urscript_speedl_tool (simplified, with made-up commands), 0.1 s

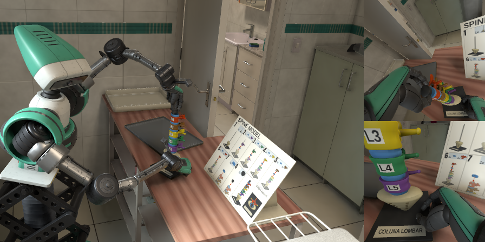R 45 934 1496, -26 81 53, 88 -2 47, 2, tips 21 34 123, 17 58 122, 6 44 73, -10 41 65, -21 39 58. L 18 648 1542, -1 100 0, -40 0 -91, 24, tips 16 -28 124, 23 -67 125, 6 -67 125, -10 -40 61, -21 -39 55. Base. Camera 958, 3 41 91, 100 -7 0

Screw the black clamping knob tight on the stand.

right: speedl(in_tool([0.000, 0.000, 0.000, 0.00, 0.00, 0.00]), a=5)
right: rq_move(222)
right: set_thumb([0.000, 0.000, 0.000])
right: set_index([0.000, 0.000, 0.000])
right: set_middle([0.000, 0.000, 0.000])
right: set_ring([0.000, 0.000, 0.000])
right: set_little([0.000, 0.000, 0.000])
left: speedl(in_tool([-0.002, -0.004, 0.004, 0.02, 0.00, 1.13]), a=5)
left: rq_move(231)
left: set_thumb([0.000, 0.000, 0.000])
left: set_index([0.000, 0.000, 0.000])
left: set_middle([0.000, 0.000, 0.000])
left: set_ring([0.000, 0.000, 0.000])
left: set_little([0.000, 0.000, 0.000])
set_base([0.000, 0.000, 0.00])
